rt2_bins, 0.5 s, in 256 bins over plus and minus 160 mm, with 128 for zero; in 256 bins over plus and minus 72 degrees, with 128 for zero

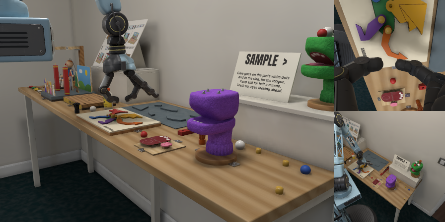R 395 364 98, 6 1 -100, 99 10 6, 22, tips 0 -24 158, 30 124 157, 0 21 160, -30 125 157. Camera 186 -746 313, 32 92 -22, 94 -33 -1

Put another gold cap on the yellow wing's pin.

0 160 35 167 128 128 124 219 128 128 128 128 128 128 128 128 128 128 128 128
